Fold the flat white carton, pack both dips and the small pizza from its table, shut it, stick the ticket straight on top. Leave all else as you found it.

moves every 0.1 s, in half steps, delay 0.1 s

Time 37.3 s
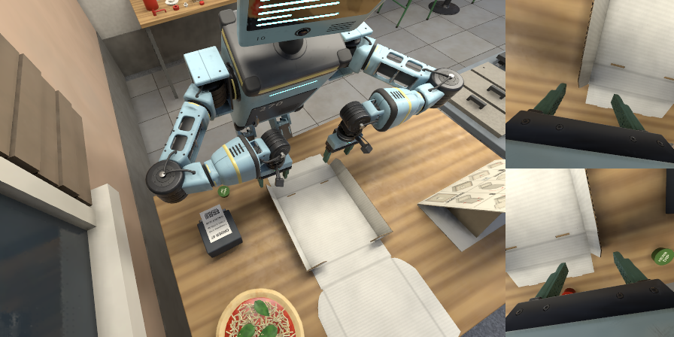C559 R510692349500600500407500463084e440636320 L573693374500600500407499463083e646636401

R498558501 L500556500
R499552498500500500460 L499550498500500500460
R500534500500500500460 L500532500499500498460
R500512500499500498460 L500510500499500498460
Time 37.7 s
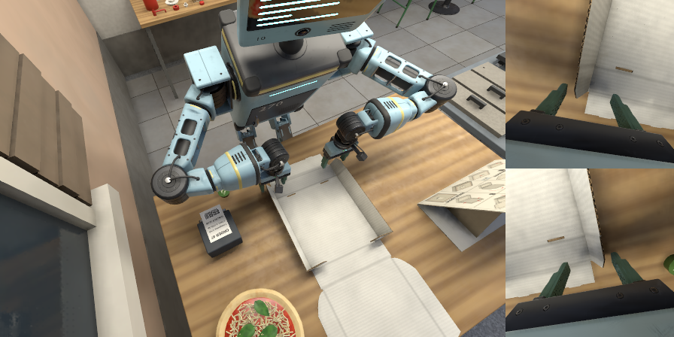C559 R510703349499600500407500463062e439643321 L573703374500600500407500463065e645642402

R498500501499500498460 L498500501500500500460
R498500501500500500460 L500500500500500500460
R500500500500500500467 L500502500500500500463
hold
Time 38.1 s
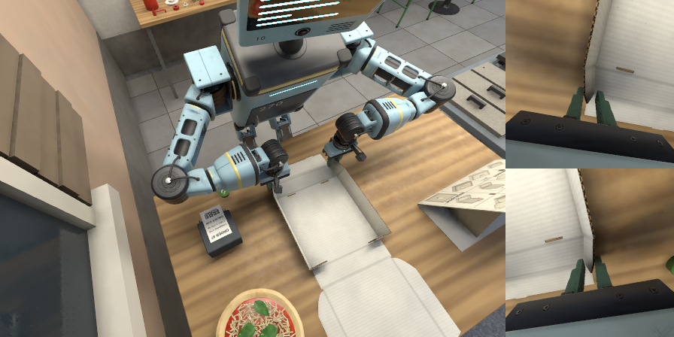C559 R510703349500600500407500463005e439643321 L573703374500600500407500463009e645642402

hold
R503500500500504500500 L499502498500496500500
R514500501500530500500e516500494 L489502493500470500500
R525500505502558499500 L479502487501442502500
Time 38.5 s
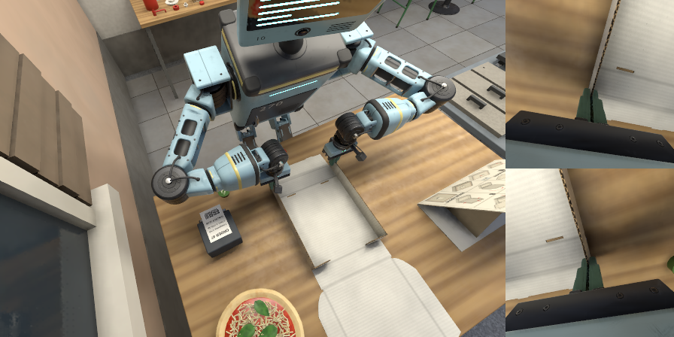C559 R511703349500600500404500472002e440643321 L572703374500600500411500454002e645642401

R531500503502572499500 L476502481501428502500
R531500500502574499500 L479502478500424500500e479512478
R530500496502574499500 L482502476500424500500e481510480
R529500491500576500500 L484502474500426500500e483512483
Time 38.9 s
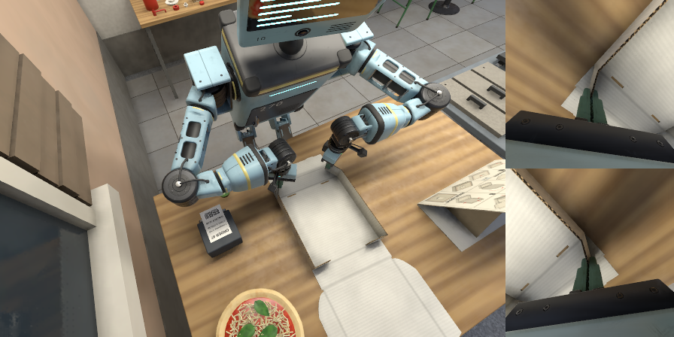C559 R518703349500600500403500526002e447646320 L568703369500600500448500415002e640645396

R525500487501576502500 L488502473500426500500
R524500482500574500500 L493502472500424500500
R522500479500574500500 L499502470498424501500
R518500478500576500500 L501502470500424500500
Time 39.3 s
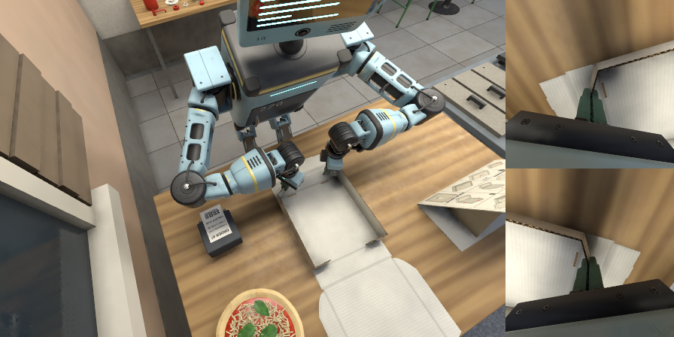C559 R523703346500600500432500573002e451649320 L566703363500600500500500400002e637648393

R515500474500576500500e508504501 L507502471500424500500
R511502473500574500500 L511502473500424500500
R507502471500574500500 L515502474500424500500
R503502469500574500500 L518502475500424500500
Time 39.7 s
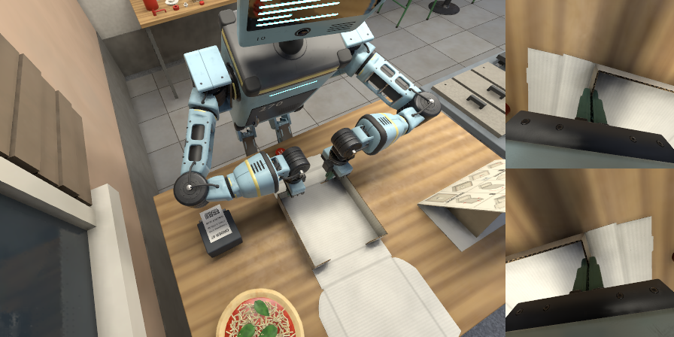C559 R526703340501600500481500598002e452651321 L567703357500600500553500415002e636651393

R500502469500574500500 L522502477500424500500e505504506
R496502470498574501500 L525502480500426500500
R491500471498574501500e487502503 L527502486499426498500
R489500470500574500500e483502504 L528502487499424498500
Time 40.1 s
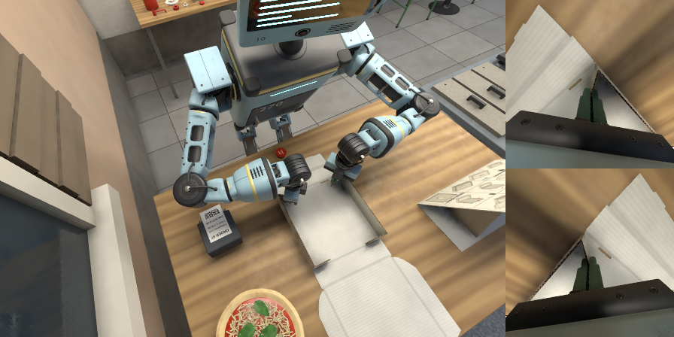C559 R525703334500600501536500593002e450653321 L572703353500600500590500456002e637652395

R484500471500574500500e480504504 L531502490500424500500
R482500478498570501500 L529502494500430500500
R489500486498544501500 L519500498499456498500
hold
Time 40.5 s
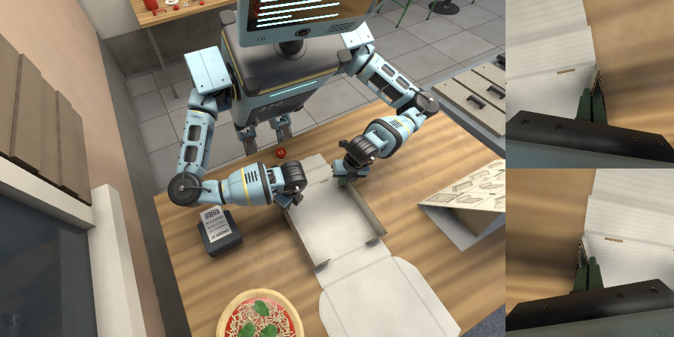C559 R522703329500600501574500567002e447654322 L578703352500600500600500502002e639654398

hold
R500500500
R501500502497494500520 L497502500500506500520
R509500511497466500500 L486502501500534500500
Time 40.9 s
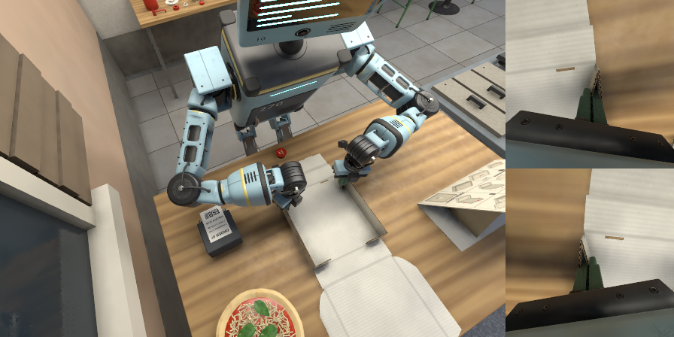C559 R522703329500600500573500568003e447654322 L578703352500600500600500501007e639654398

R517496520497438500500 L475496505500560500500
R514474517500446500500 L478474505500554500500
R507448512500468500500 L488448502500532500500
R502426506 L496426501e503458485
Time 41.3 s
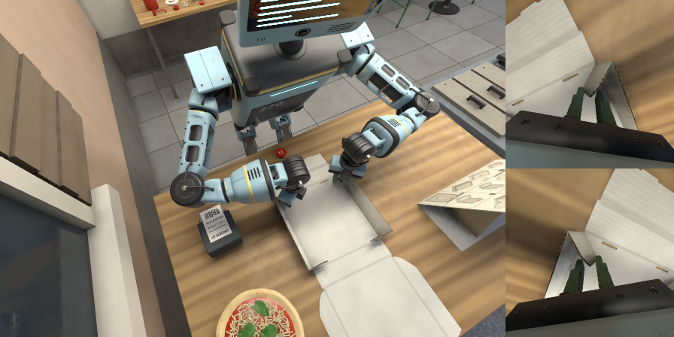C559 R525697333500600500545500589022e450651321 L574698352500600500594500467022e638651395

R505422496500502500540 L494420505499508498540e503454485
R526454463501526502540 L476452525499524498540
R549494431501552502540e543488493 L456494544497544497540
R562514415500564500540e553496495 L446516554497554497540e483494480
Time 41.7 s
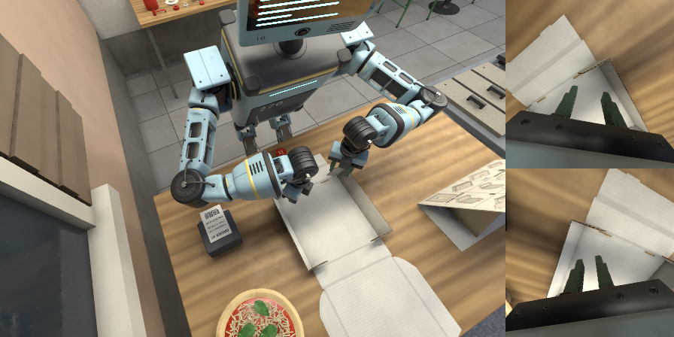C559 R530687325500600500561500580022e456645319 L569688357501600499587498450059e636645392

R564516411500566500540 L442516558497556497531e478480474
R564516411500566500540 L440514560497554497500e470488470
R559520415499562498540 L439516561497554497500
R542538437499538498540 L438516564497556497500
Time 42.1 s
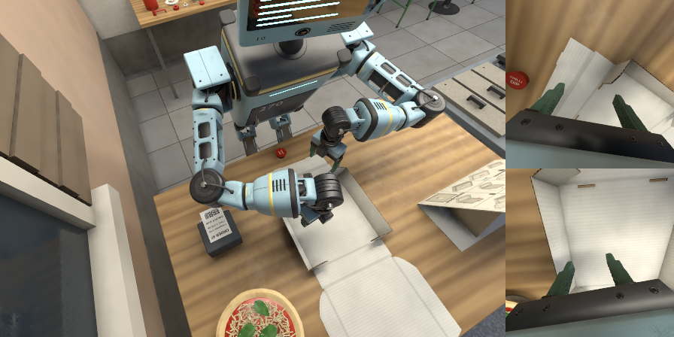C559 R544691307500600501590500543073e470645319 L556691370503600495559495419090e630644385

R523558458499514498527 L440518560497552497500
R511568470 L458532534499532498500
R508568475 L481548508
R507558484 L493558495
